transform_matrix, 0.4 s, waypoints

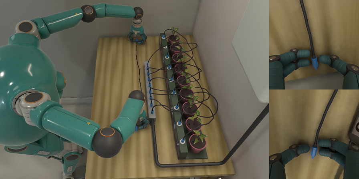R 455 -281 -1, -3 -4 -100, 99 -13 -2, 17, tips 0 -18 129, 12 16 130, -12 17 130. L 688 329 -1, 1 5 -100, -82 57 2, 17, tips 0 18 129, 12 -16 130, -12 -17 130. Base. Camera 262 -801 1009, 21 58 -78, 94 -34 -1
right matrix: 0.133 0.991 -0.028 0.455 0.990 -0.134 -0.039 -0.281 -0.043 -0.022 -0.999 -0.001; gripper: 0.017; thumb: 0.000 -0.018 0.129; index: 0.012 0.016 0.130; middle: -0.012 0.017 0.130
left matrix: -0.568 -0.823 0.007 0.688 -0.822 0.568 0.052 0.329 -0.047 0.024 -0.999 -0.001; gripper: 0.017; thumb: 0.000 0.018 0.129; index: 0.012 -0.016 0.130; middle: -0.012 -0.017 0.130
base: 0.000 0.000 0.000

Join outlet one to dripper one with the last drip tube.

right matrix: 0.159 0.987 -0.029 0.456 0.986 -0.160 -0.038 -0.278 -0.042 -0.022 -0.999 -0.003; gripper: 0.009; thumb: 0.000 -0.013 0.129; index: 0.012 0.013 0.131; middle: -0.012 0.013 0.130
left matrix: -0.554 -0.833 -0.002 0.686 -0.831 0.553 0.055 0.328 -0.044 0.032 -0.998 -0.004; gripper: 0.009; thumb: 0.000 0.013 0.130; index: 0.012 -0.012 0.131; middle: -0.012 -0.012 0.131
